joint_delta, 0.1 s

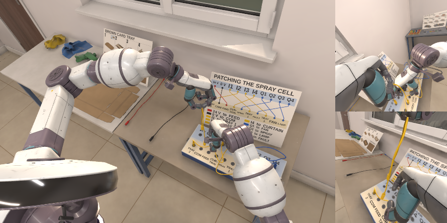R joints 64 39 -35 120 57 -79 28, 647 -72 173, -14 23 -96, 87 49 -1, 19, tips 24 30 133, 25 86 135, 8 54 93. L joints 115 42 -73 113 85 -66 35, 661 -23 374, -16 -18 -97, -74 67 0, 0, tips 24 -50 134, 28 -65 136, 8 -55 85. Torso joints 422. Base. Camera 165 -299 1084, 46 43 -78, 54 -83 -14

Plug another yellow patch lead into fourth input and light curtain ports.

R500497497503495499505495t500504500i500496500m501500500 Lt500496497i501503498m500500500 B500500500
